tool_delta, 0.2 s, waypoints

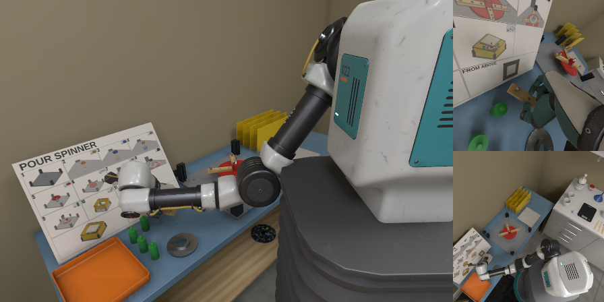R -230 530 667, 0 100 -1, 31 0 95, 9, tips 18 30 106, 18 63 108, 6 45 63, -10 41 57, -22 41 51. Base. Camera 573, -2 44 90, 100 5 0

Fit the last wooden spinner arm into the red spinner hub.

R503509495499500481491t500505497i501493496m500500500r501499500l500501499 B500500500
